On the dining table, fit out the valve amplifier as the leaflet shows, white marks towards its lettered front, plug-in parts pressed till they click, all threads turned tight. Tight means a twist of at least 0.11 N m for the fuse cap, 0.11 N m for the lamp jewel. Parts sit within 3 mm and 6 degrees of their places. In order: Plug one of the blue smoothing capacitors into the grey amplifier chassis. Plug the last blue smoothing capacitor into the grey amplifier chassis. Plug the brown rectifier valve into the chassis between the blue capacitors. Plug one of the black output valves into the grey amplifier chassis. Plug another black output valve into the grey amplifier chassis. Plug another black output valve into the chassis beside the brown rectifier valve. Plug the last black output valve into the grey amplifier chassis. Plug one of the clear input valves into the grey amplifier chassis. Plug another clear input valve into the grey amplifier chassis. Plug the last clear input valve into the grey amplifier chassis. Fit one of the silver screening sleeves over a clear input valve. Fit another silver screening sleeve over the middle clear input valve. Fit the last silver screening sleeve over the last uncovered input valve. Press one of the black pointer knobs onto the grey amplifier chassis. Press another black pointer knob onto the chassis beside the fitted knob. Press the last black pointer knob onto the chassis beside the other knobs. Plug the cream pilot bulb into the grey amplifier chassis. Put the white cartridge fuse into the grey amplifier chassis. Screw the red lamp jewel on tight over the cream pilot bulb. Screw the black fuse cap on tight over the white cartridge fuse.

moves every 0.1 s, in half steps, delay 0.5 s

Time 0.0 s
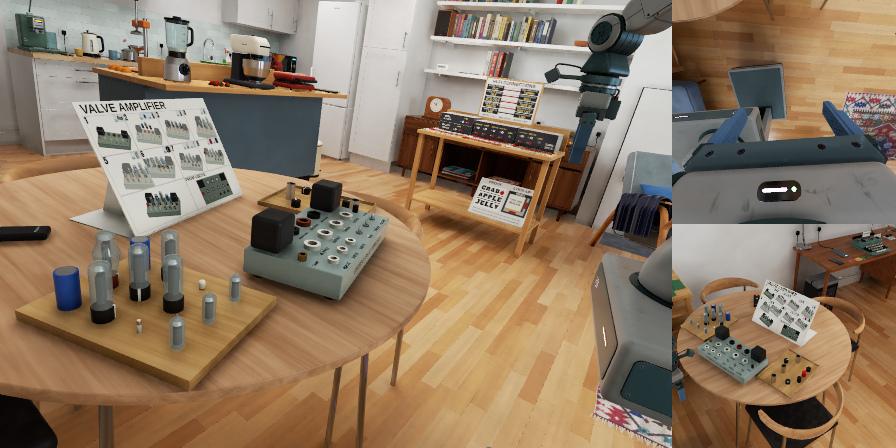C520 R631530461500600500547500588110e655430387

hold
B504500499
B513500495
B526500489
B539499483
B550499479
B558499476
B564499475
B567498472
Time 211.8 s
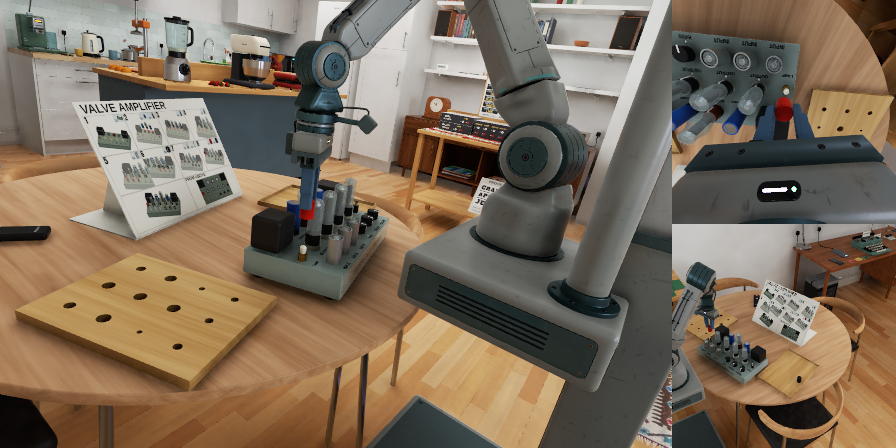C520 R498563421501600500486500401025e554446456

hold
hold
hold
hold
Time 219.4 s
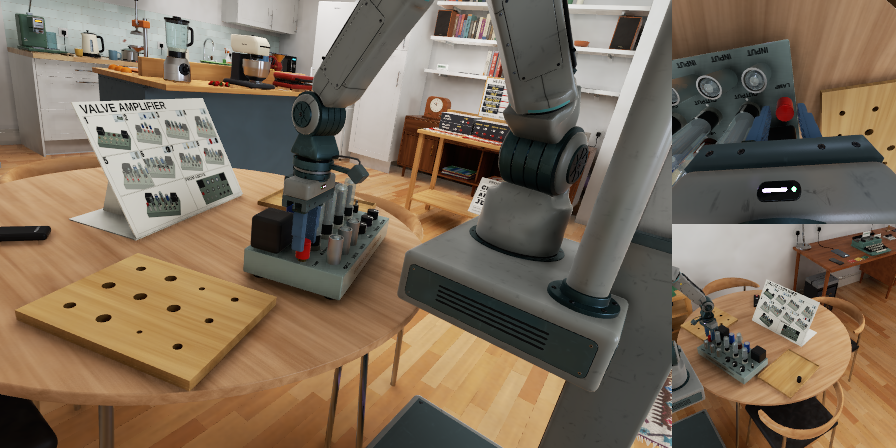C520 R499579420500600500466500406038e545453388

R500500500500378500500
R500498500500378500500
R500498500499380498500
R500500500499380498500
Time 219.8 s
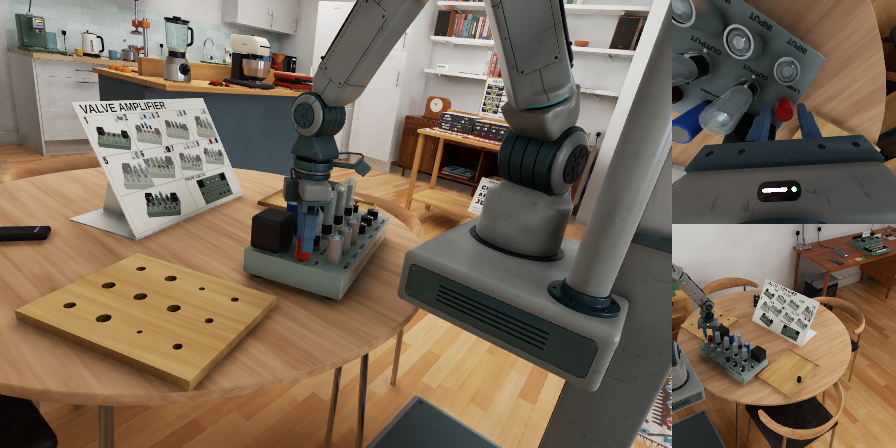C520 R499579420500600500537500407038e545450396

R500500500500380500500
R500500500500378500500
R500500500500378500500
R500500500500378500500
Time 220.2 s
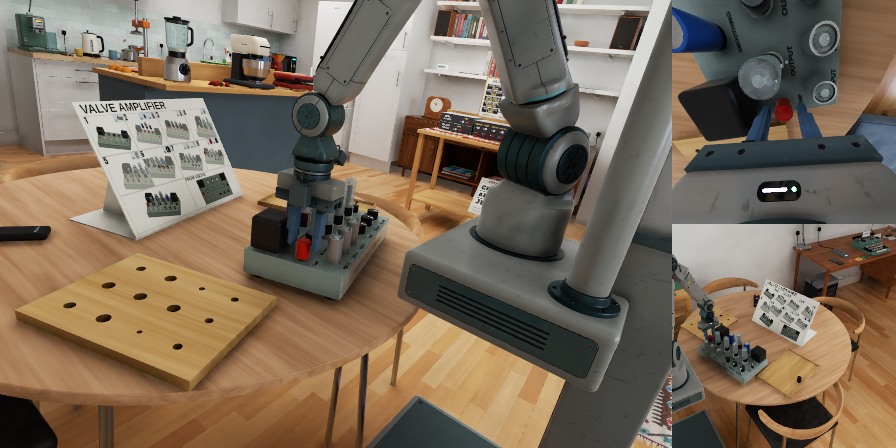C520 R499579420499600500598501479038e545447408

R501500502500380500500
R503500500500380500500
R500500500499380498500
R500500500499378498500
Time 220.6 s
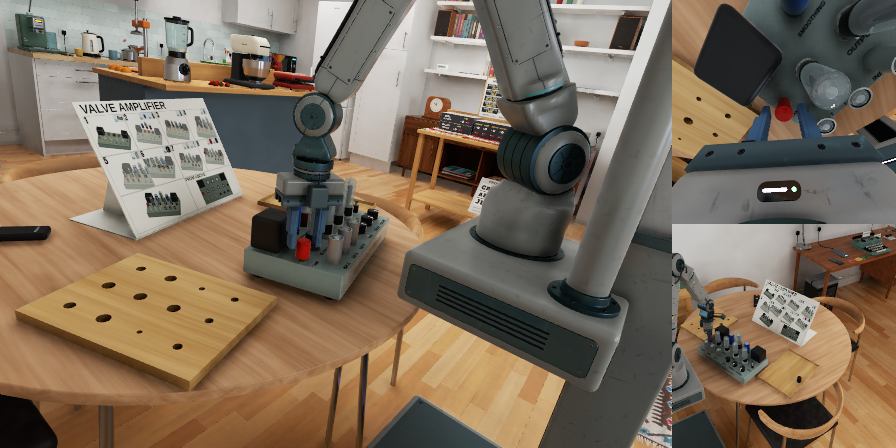C520 R499579420500600500585500552038e544446414

R500500500500378500500
R502500499500380500500
R502500499500380500500
R498500501500380500500e499506534
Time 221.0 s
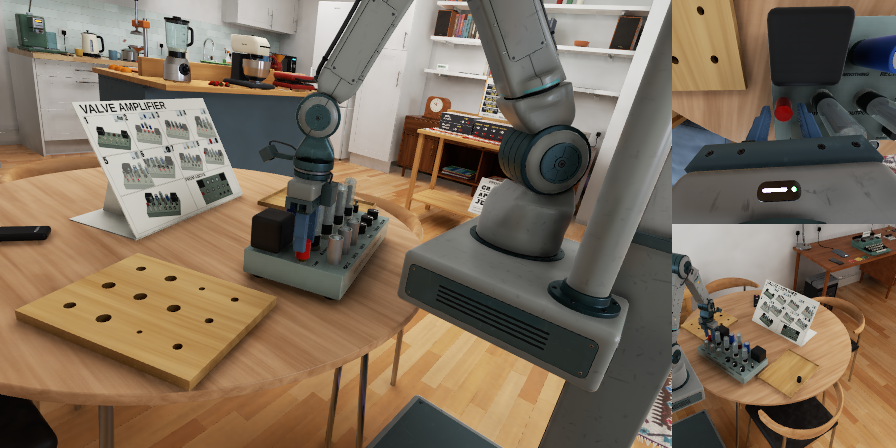C520 R499579420499600500515500599038e544445422

R501500502500378500500
R500500500500378500500
R500500500499380498500
R500500500497380500500
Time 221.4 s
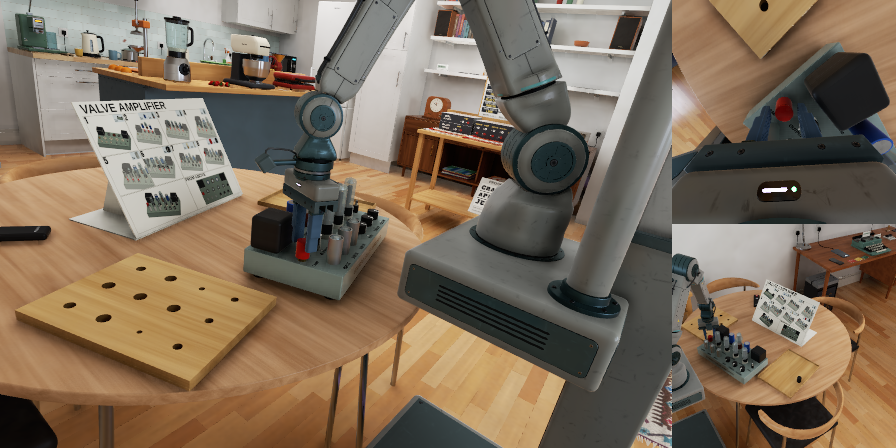C520 R499579420500600500427500568038e544446432

R500500500498378501500
R500500500498378501500
R502500499500382500500
R500500500500398500500
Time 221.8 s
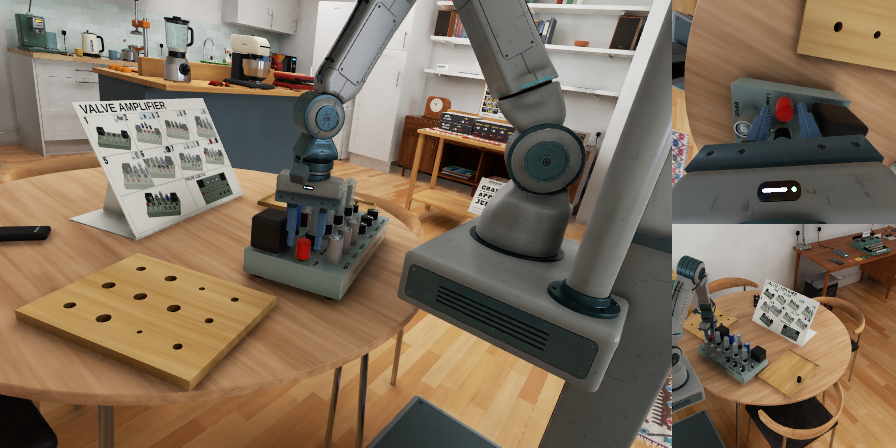C520 R499579420500600501400500498038e543447438

R501500502500422500462e498510527
R500500500500456500500
R500500500
R500500500498498501500
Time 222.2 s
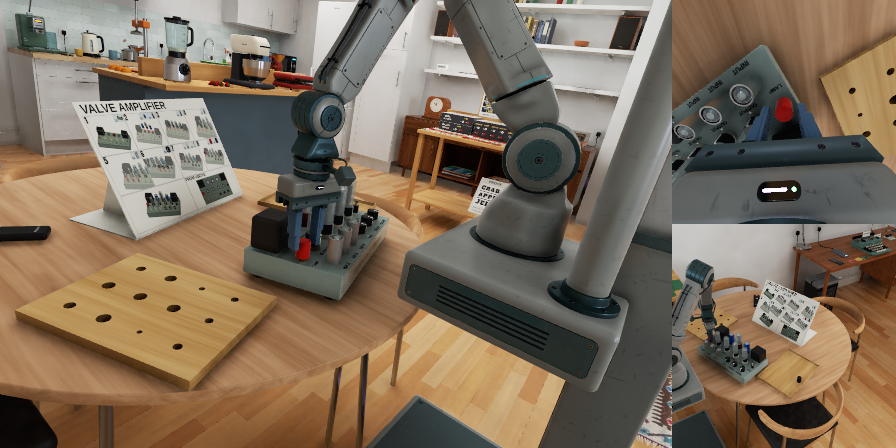C520 R499579420500600500437500423038e543450448

hold
R500500500500500500500
hold
hold
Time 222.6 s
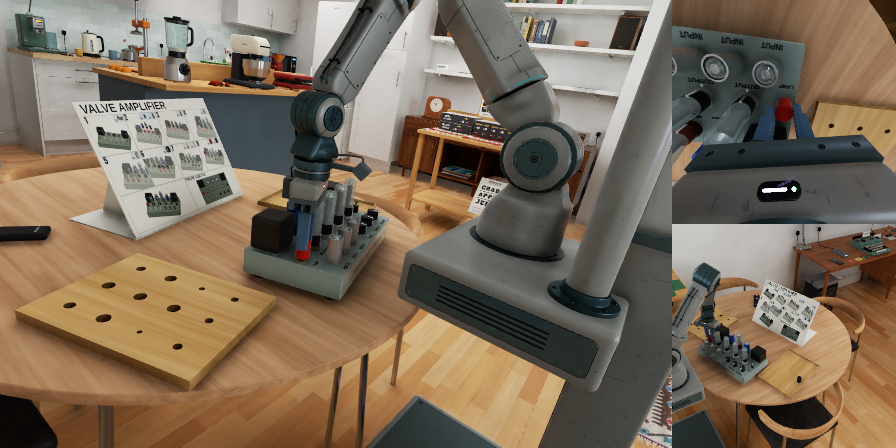C520 R499579420500600501489501401025e542452454

R500500500500504500500
R500502500500526500500
R500502500500552500500
R500502500500576500500
R500502500500592500500
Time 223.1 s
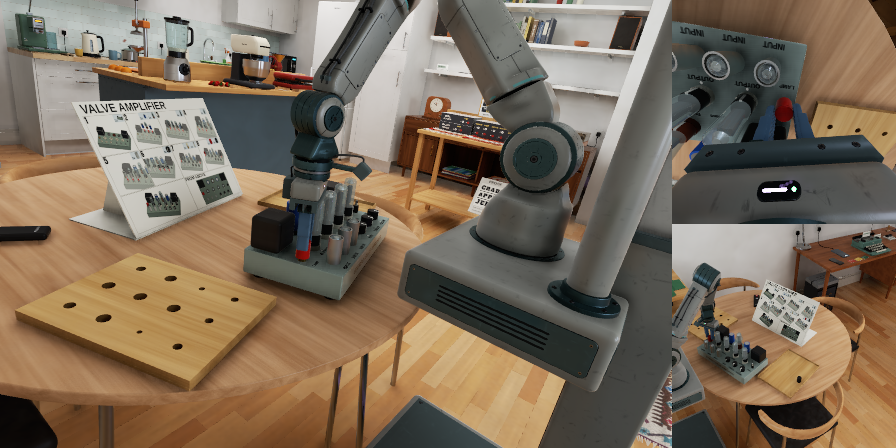C520 R498579420500600501490501401025e542452454

R501502502500598500500
R501502502500600500500
R501502502502600499500
R501502502502600499500
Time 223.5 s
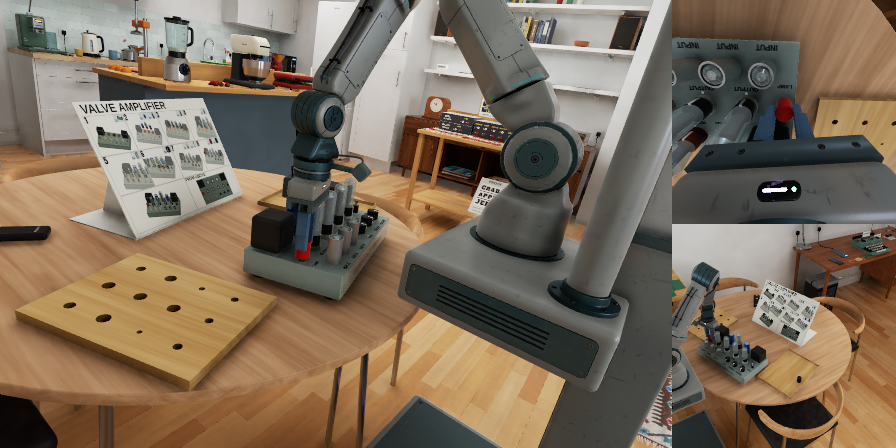C520 R499579420500600500472500404025e542452452

R501502502502600499500
R501502502500600500500
R501502502500600500500
R501500502502600499500
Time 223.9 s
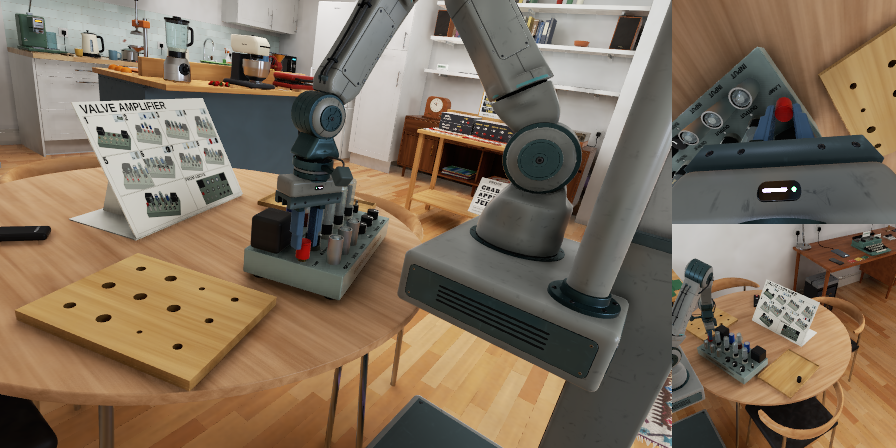C520 R498579420500600500413500450025e543448443

R501500502502600499500
R501500502502600499500
R501502502502600499500
R501502502502600499500
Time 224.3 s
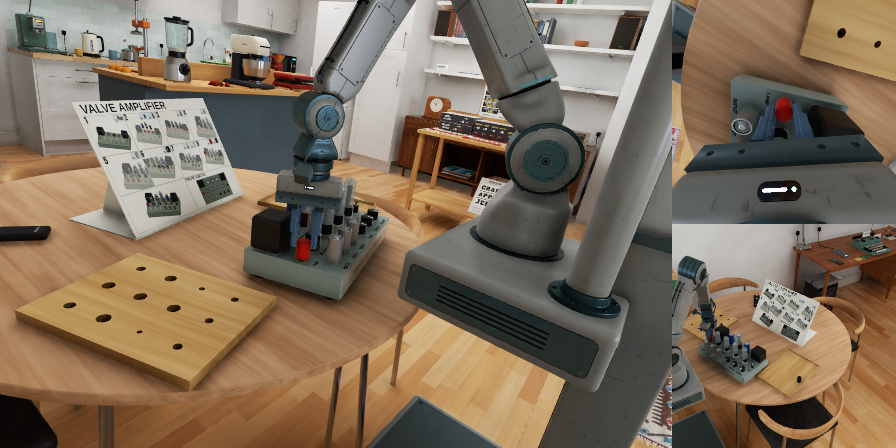C520 R498579420500600500401500510025e543447437

R501502502500600500500
R502502503500600500500
R501502502500600500500
R501502502500600500500
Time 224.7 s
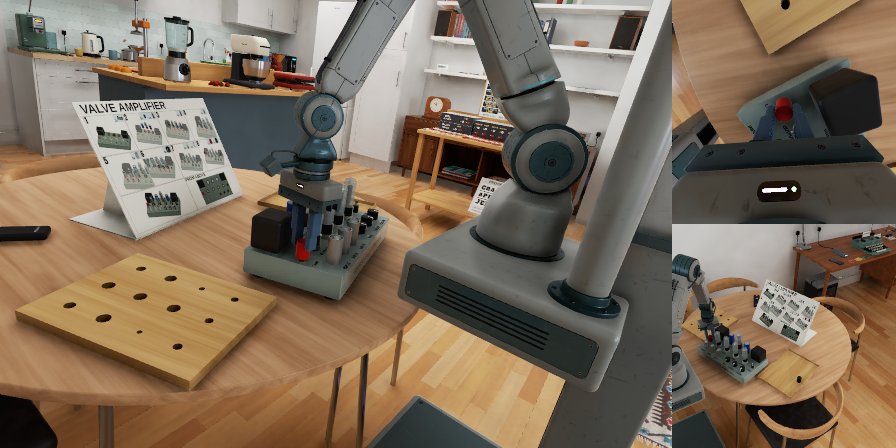C520 R498579420500600500432500573025e544446430

R501502502500600500500
R501502502500600500500
R501502502500600500500
R501502502500600500500
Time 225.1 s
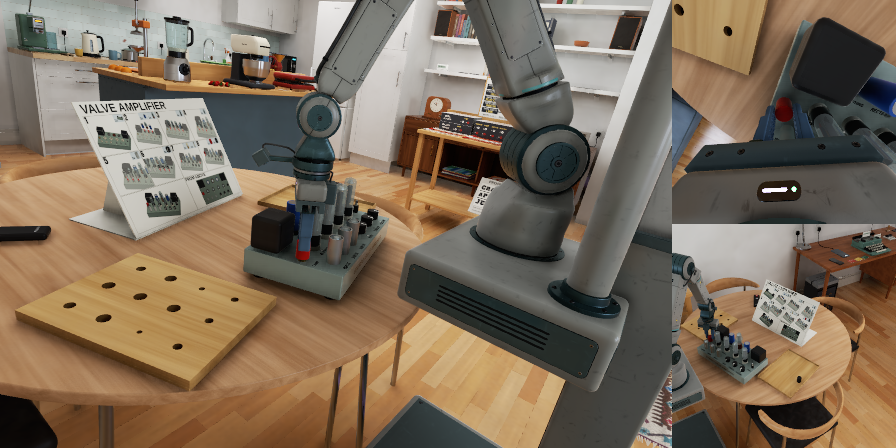C520 R498579420500600500496500600025e544446424

R501502502502600499500
R501502502502600499500
R501502502500600500500
R500502503500600500500
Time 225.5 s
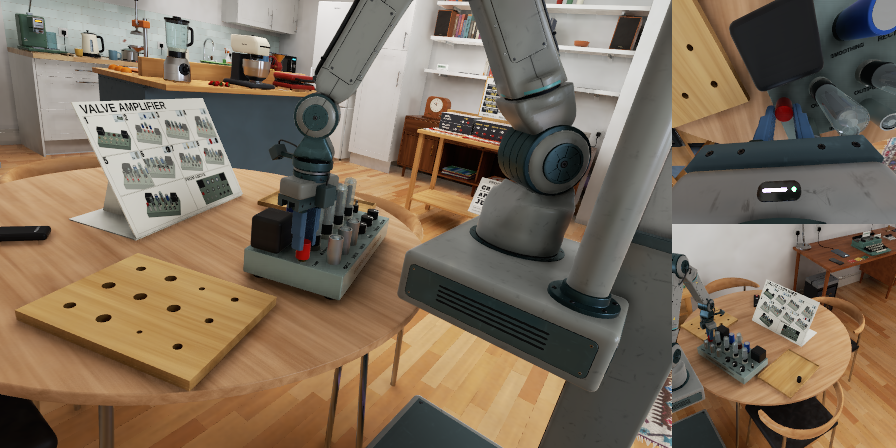C520 R498580420500600500563500578025e544446418

R500502503502600499500
R500502503502600499500
R501500502501600502500
R500502503501600502500
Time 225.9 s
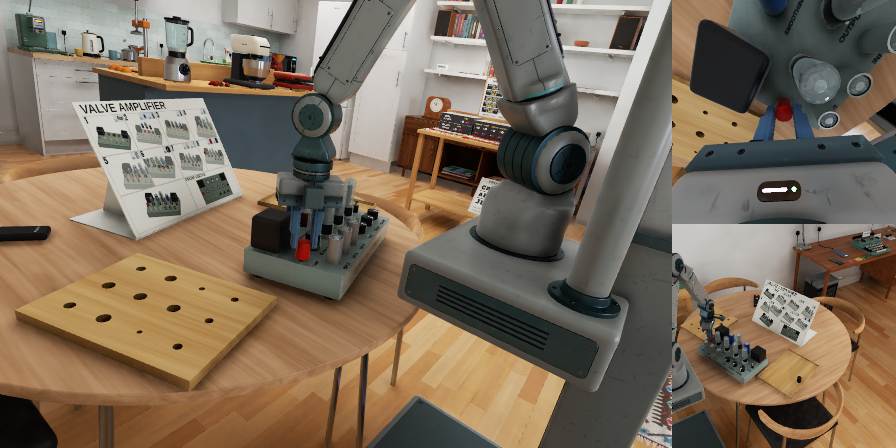C520 R498580420500600500599500517025e544446411

R500502503502600499500
R500500503502600499500
R500500503501600502500
R500500503501600502500
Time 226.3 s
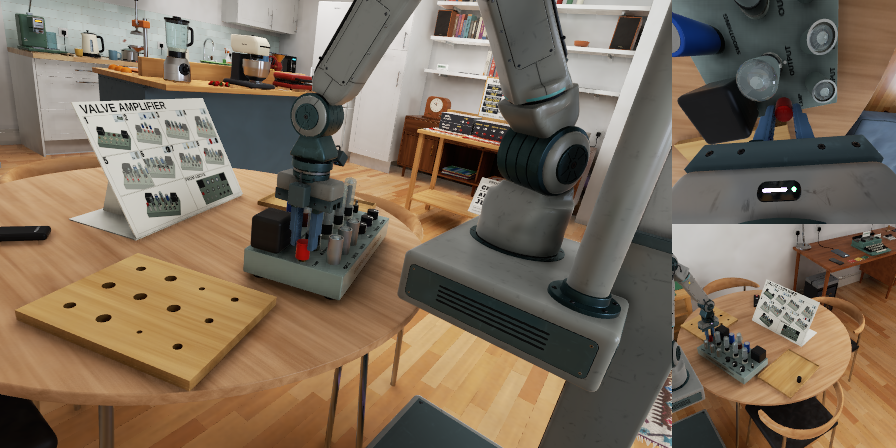C520 R499580420500600500580500440025e545448402

R498502501500590500500
R500502503502572499500
R500502503502546499500
R500500503500520500500
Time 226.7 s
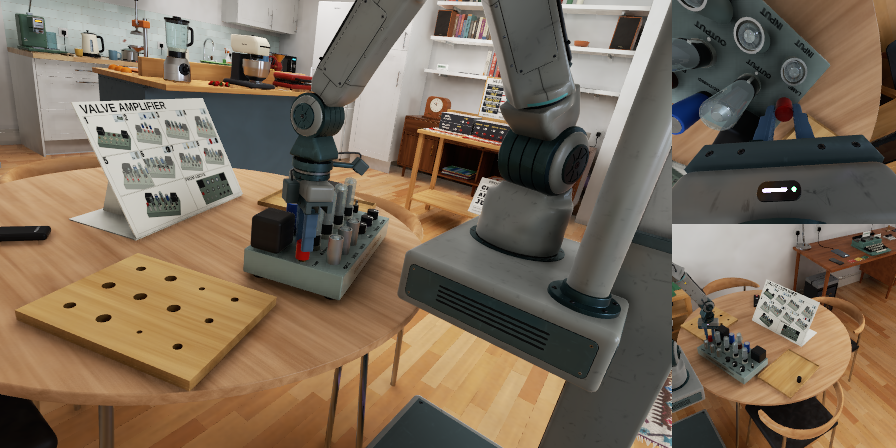C520 R499580420500600499521499402025e545451394

hold
hold
R500500500500500500500
hold
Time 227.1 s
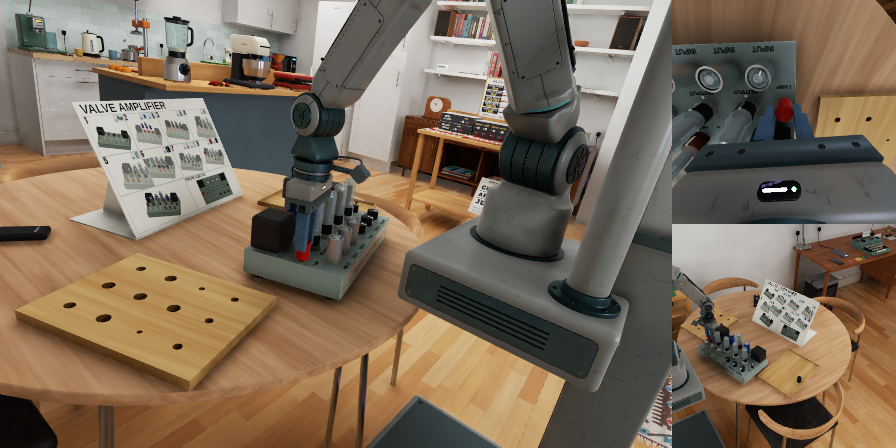C520 R499580419500600499464500407025e545453388

hold
hold
R500500500500498500513
hold
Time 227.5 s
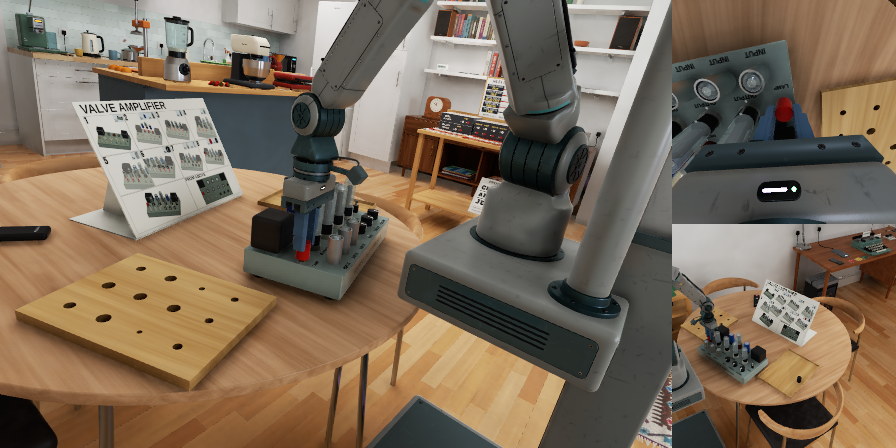C520 R499580419500600499459499409025e545453388

R500500500500498500500
R501500502500476500500
R501500502500446500500
R500500500500416500500
R500500500500394500500
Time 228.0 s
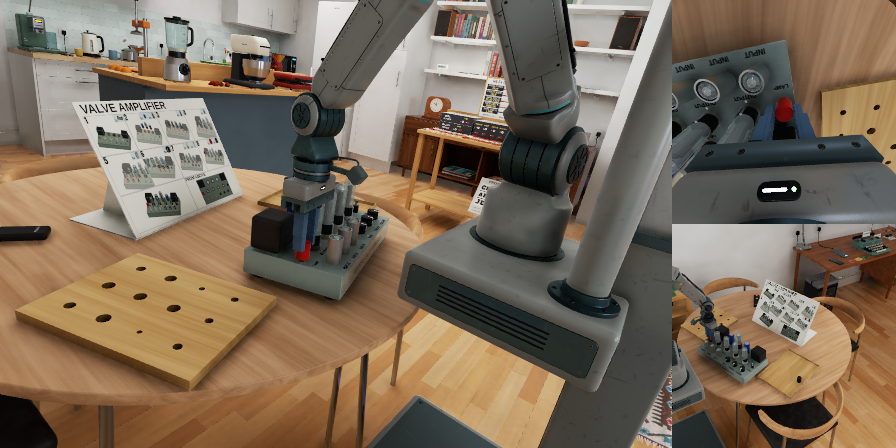C520 R499580419500600499459499409038e545453388

R500500500500382500500
R500500500500378500500
R500500500500378500500
R500500500500380500500
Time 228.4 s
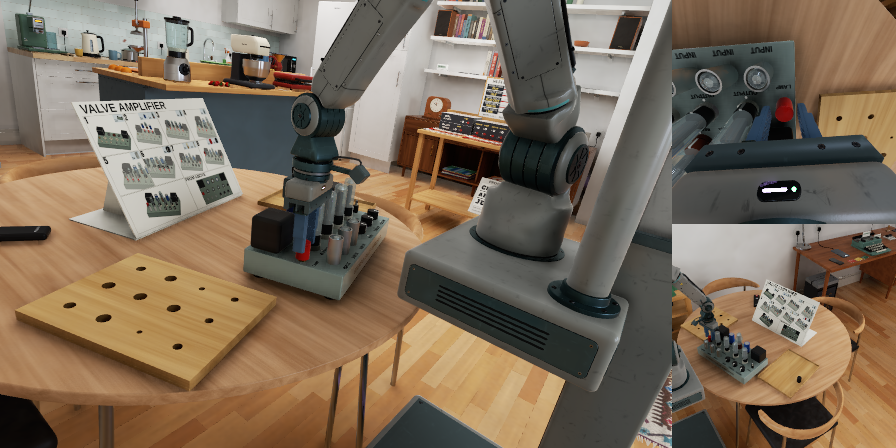C520 R499580420500600499483499401038e545452392

R500500500499380498500
R500500500499378498500
R500500500500378500500
R501500502500380500500
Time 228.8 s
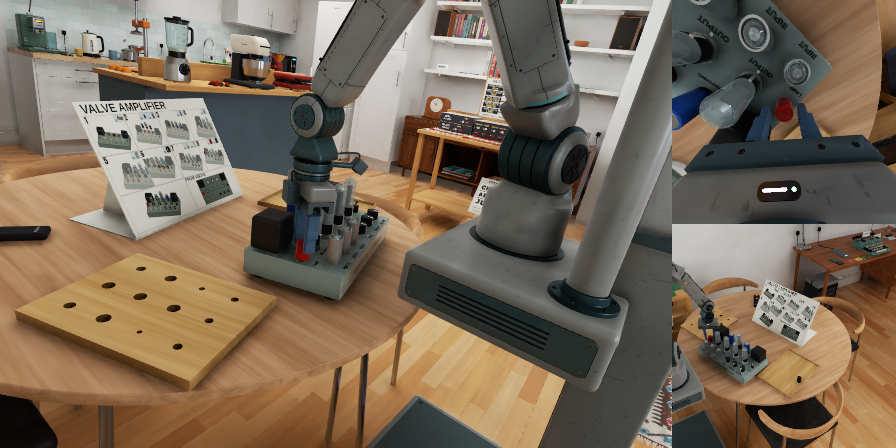C520 R499580420500600500553500415038e544449399

R500498500499380498500
R500500500499380498500
R500500500499378498500
R503500500499378498500
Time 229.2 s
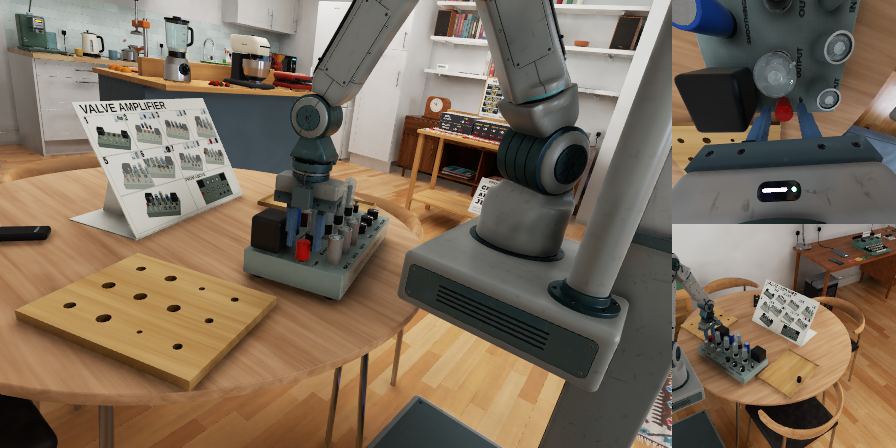C520 R498580420500600500599500486038e544447408

R500500500500380500500
R500500500498380501500
R500500500499378498500
R501500502499378498500
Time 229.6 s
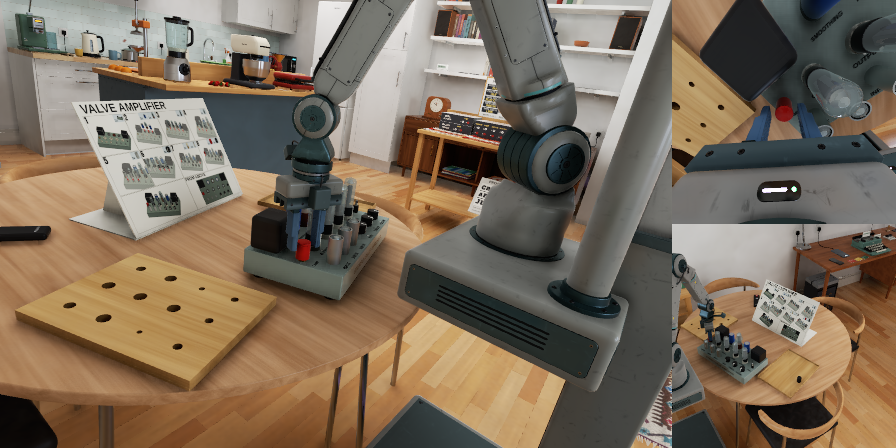C520 R498580420500600501567500574038e544446418

R500500500500380500500
R502500499500380500500
R500500500500380500500
R500500500499380498500
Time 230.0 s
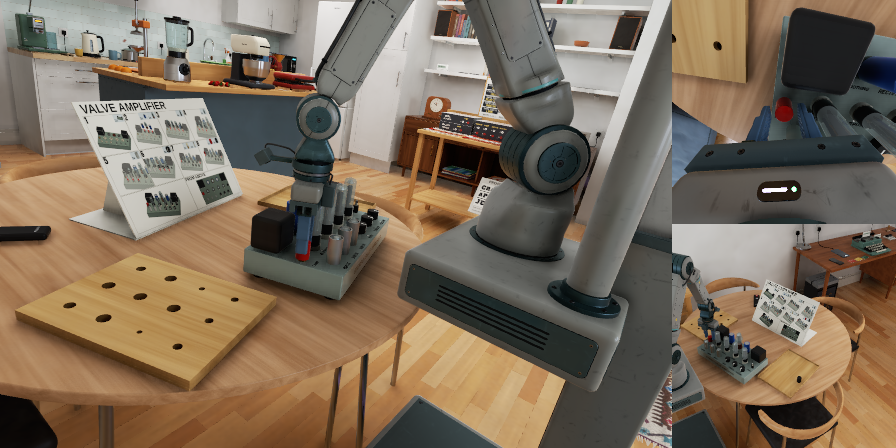C520 R499580420500600500487500599038e543446426

R500500500499378498500e498508537
R500500500500378500500
R500500500498378501500
R501500502497380500500
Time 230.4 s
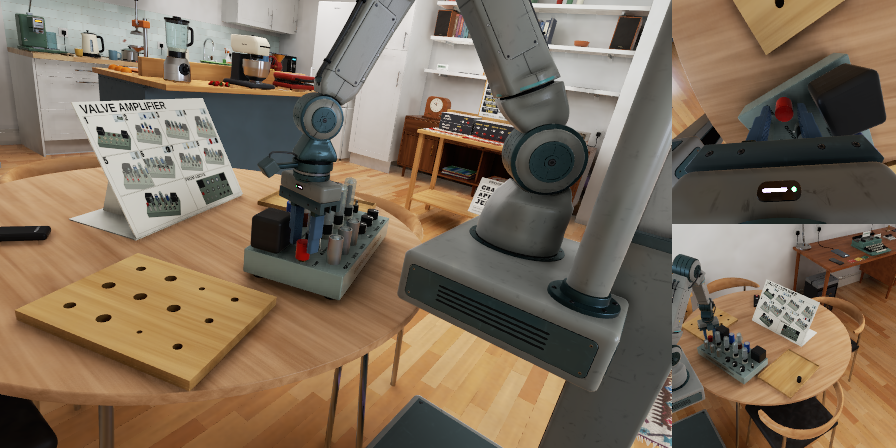C520 R499580420500600501422500563038e543447432

R501500502499380498500
R500500500500380500500
R499500498500394500500
R500500500500414500462
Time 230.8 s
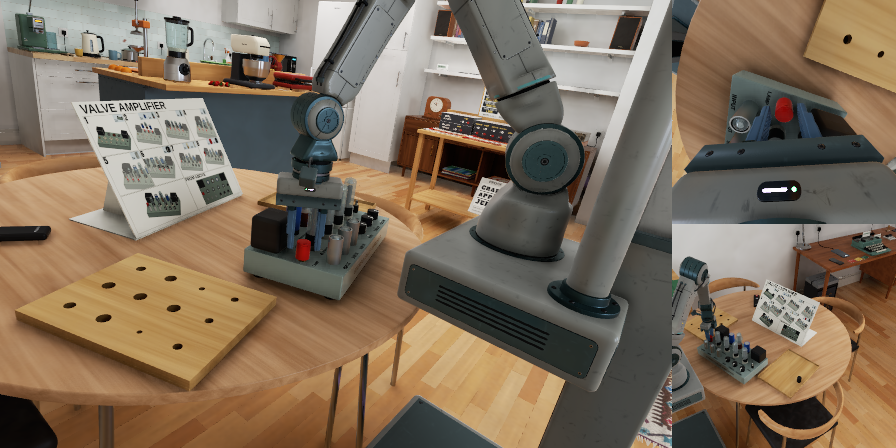C520 R498580420500600501404500470038e543449443

R500500500500448500500
hold
hold
hold
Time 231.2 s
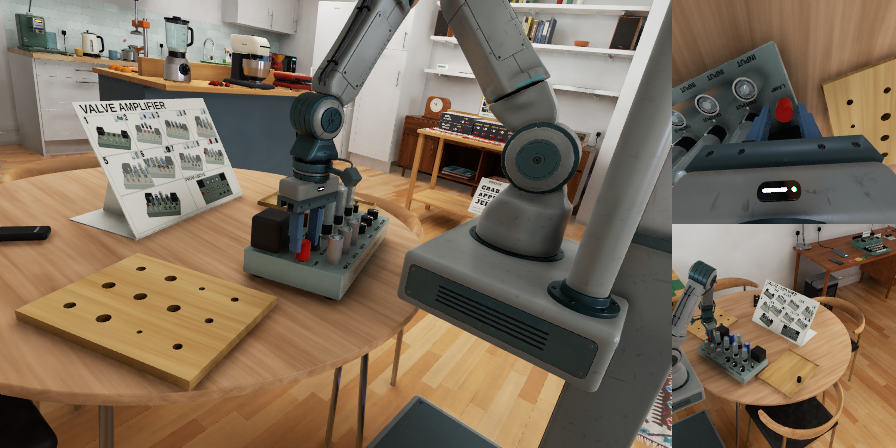C520 R499580420500600501451501413038e542451450

hold
R502500499498510501500
R502500499498532501500
R502502499500558500500
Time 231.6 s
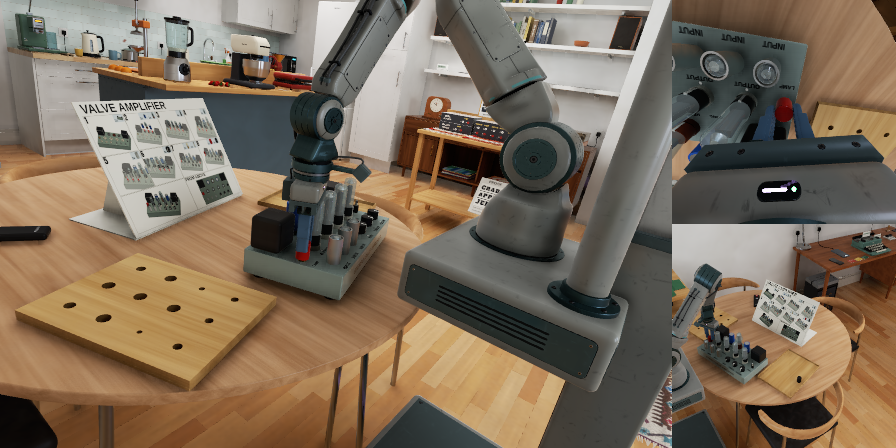C520 R498580420500600501490501401025e542453455

R500502500500582500500
R500502500500596500500
R500502500500600500500
R500502500500600500500
R500502500500602500500
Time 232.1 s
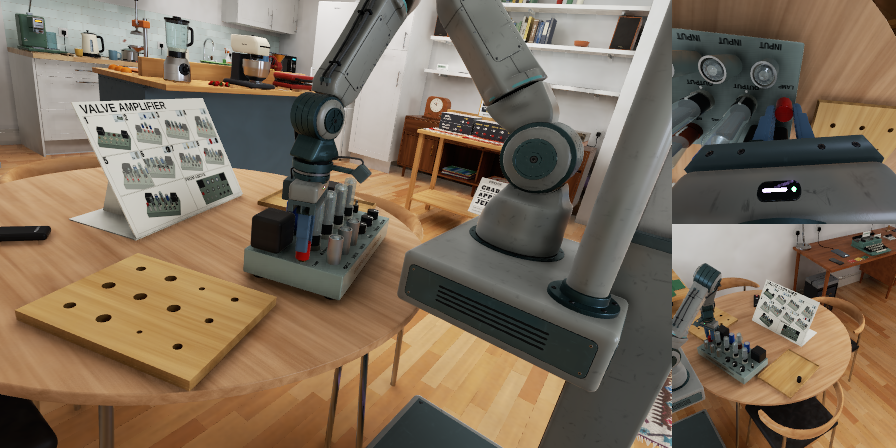C520 R498580420500600501480501402025e542453454

R500502500500602500500
R501502502501600502500
R501502502503600500500
R501502502502602499500
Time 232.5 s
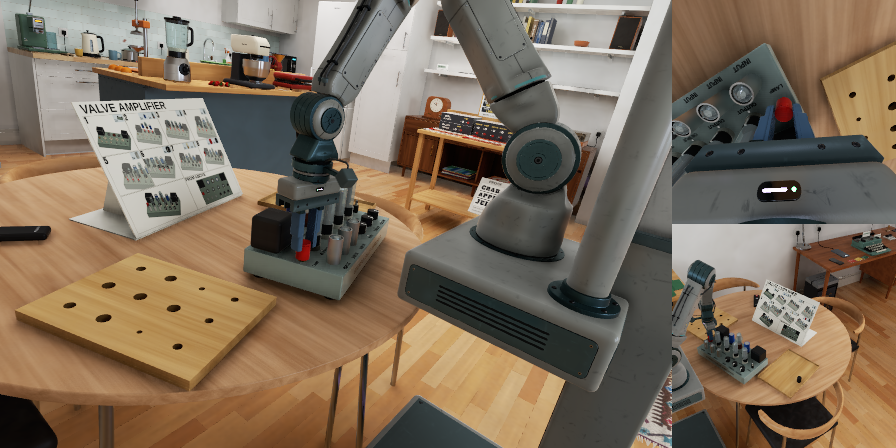C520 R498580420500600501426501432025e542450447

R501502502500602500500
R501500502501600502500
R501500502501600502500
R501502502500600500500
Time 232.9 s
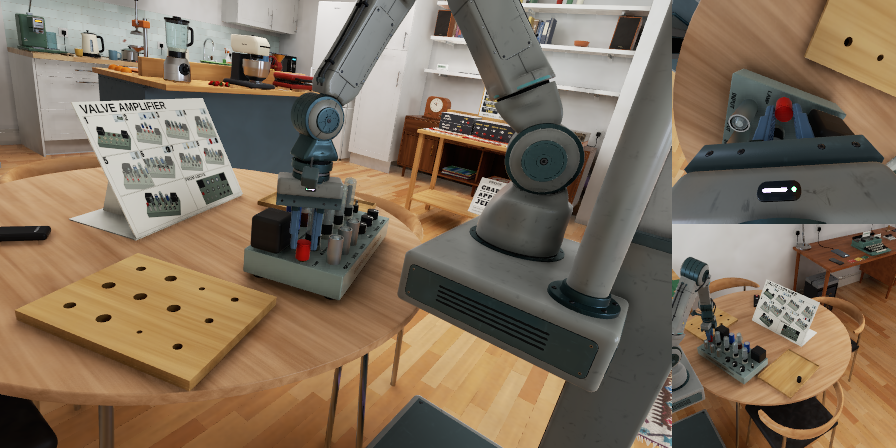C520 R498580420500600500400500497025e543448439

R501502502500600500500
R501500502503600500500
R501502502503600500500
R501502502500600500500
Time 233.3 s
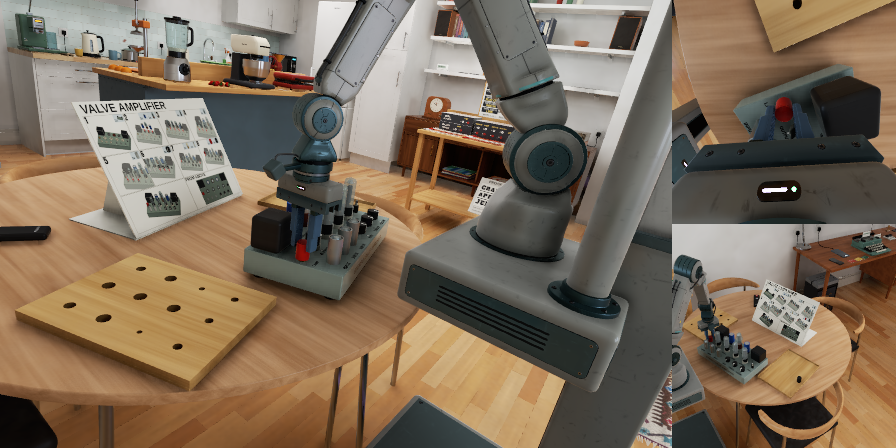C520 R498580420500600500429500571025e543446431

R501502502500600500500
R501502502500600500500
R500502503501600502500
R500500503501600502500
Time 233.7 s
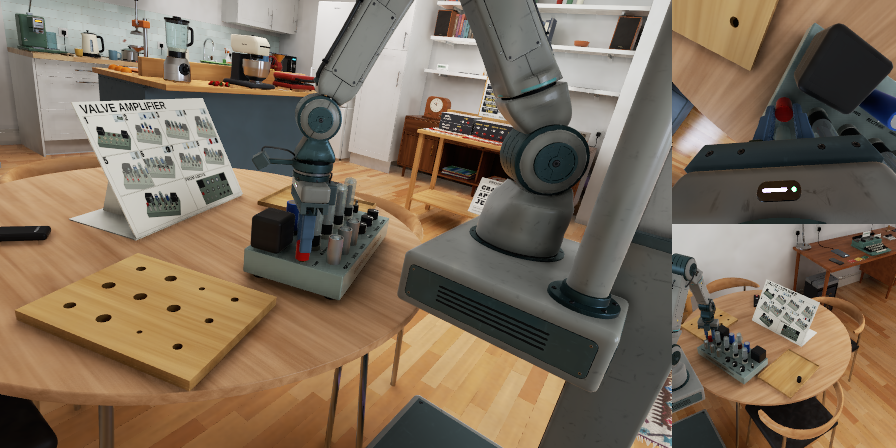C520 R498580420500600500484500599025e543446426

R500502503501600502500
R500502503501600502500
R500502503501600502500
R500502503501600502500
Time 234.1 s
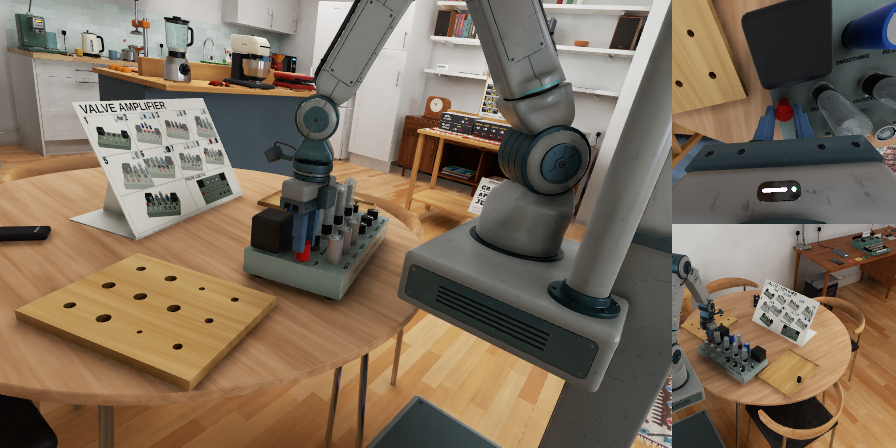C520 R498580420500600500553500585025e544446420

R500500503503600500500
R500500503503600500500
R500502503501600502500
R500502503501600502500
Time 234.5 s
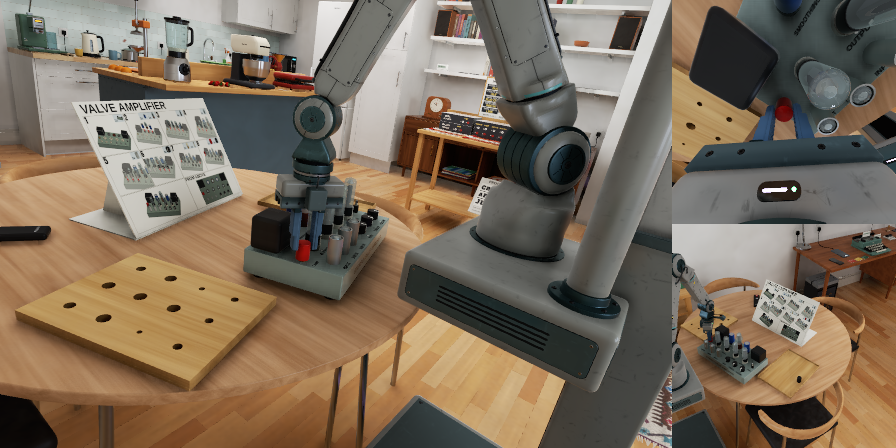C520 R498580420499600500598501520025e544447411

R501502502501600502500
R501502502501600502500
R500502503503594500500
R500500500500492500500
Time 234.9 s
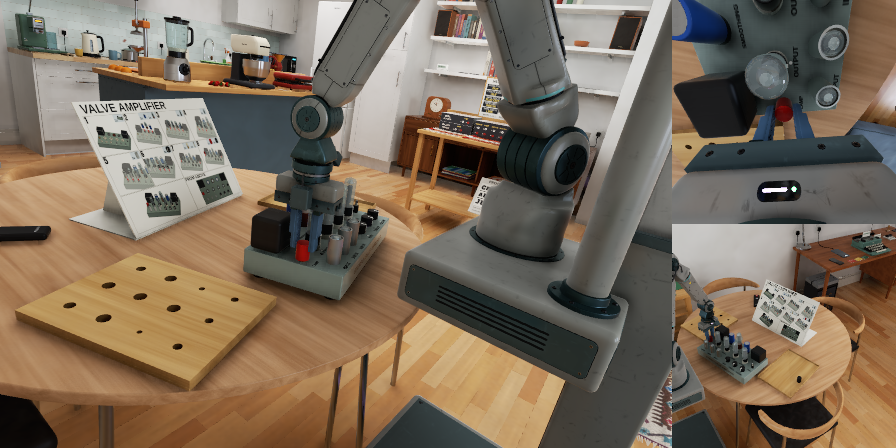C520 R499580420500600501591500459025e544448405

hold
hold
hold
hold
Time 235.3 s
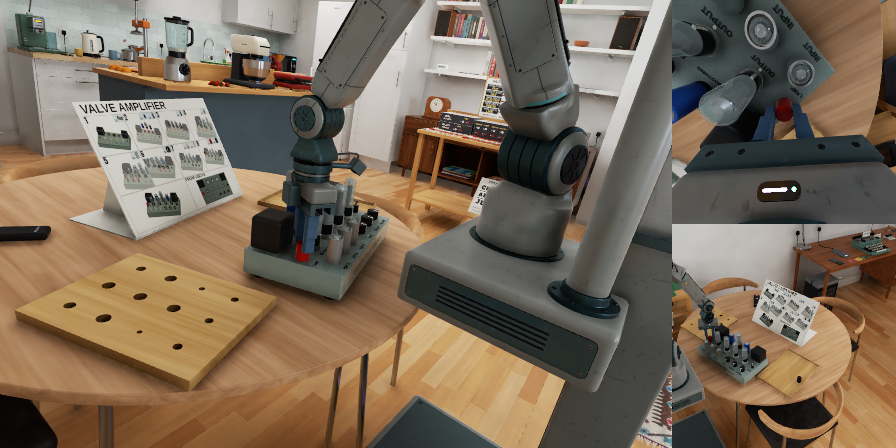C520 R499580420500600500542500409025e544450398

R500500500500506500500
R500500500500514500500
R500500500500518500500
R500500500500520500500
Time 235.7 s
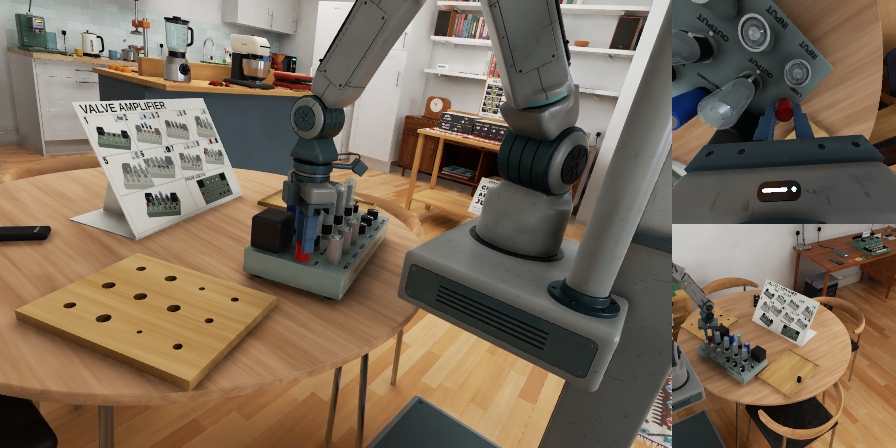C520 R499580420500600500544500410025e544450398

hold
hold
hold
R500500500500502500510
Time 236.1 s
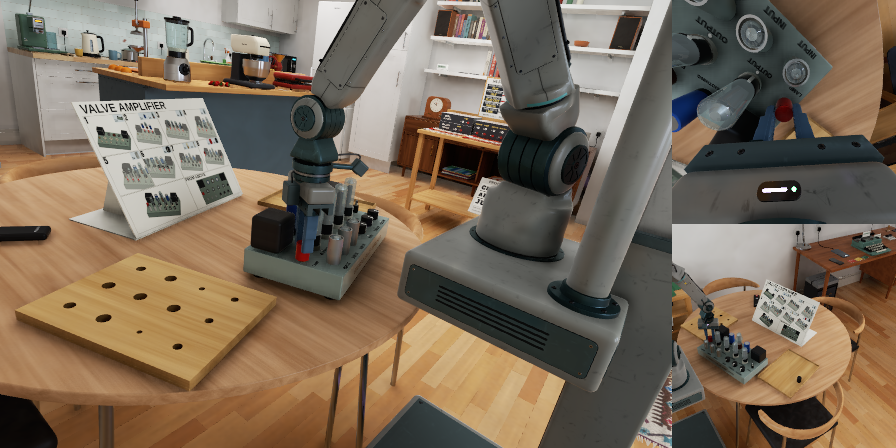C520 R499580420500600500541500409025e544450397

hold
hold
hold
hold
